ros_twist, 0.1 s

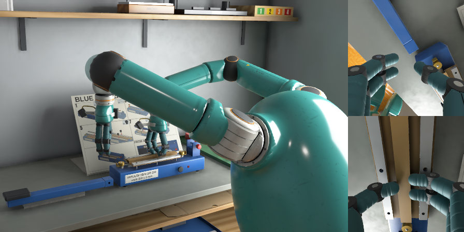R 509 -7 78, -5 4 -100, 95 -32 -6, 12, tips 0 -18 131, 12 11 132, -12 11 131. L 534 216 151, 0 -1 -100, 58 -81 0, 23, tips 0 21 145, 12 -19 147, -12 -19 147. Base. Camera -426 1056 578, 61 -75 -24, -77 -63 2

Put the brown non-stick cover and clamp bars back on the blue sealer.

right_twist: {linear: {x: 0.004, y: -0.002, z: -0.029}, angular: {x: 0.00, y: 0.00, z: 0.00}}
right_gripper: {position: 0.000}
right_thumb: {thumb_x: 0.000, thumb_y: 0.000, thumb_z: 0.000}
right_index: {index_x: 0.000, index_y: 0.000, index_z: 0.000}
right_middle: {middle_x: 0.000, middle_y: 0.000, middle_z: 0.000}
left_twist: {linear: {x: 0.000, y: 0.000, z: 0.000}, angular: {x: 0.00, y: 0.00, z: 0.00}}
left_gripper: {position: 0.023}
left_thumb: {thumb_x: 0.000, thumb_y: 0.000, thumb_z: 0.000}
left_index: {index_x: 0.000, index_y: 0.000, index_z: 0.000}
left_middle: {middle_x: 0.000, middle_y: 0.000, middle_z: 0.000}
cmd_vel: {linear: {x: 0.000, y: 0.000}, angular: {z: 0.00}}
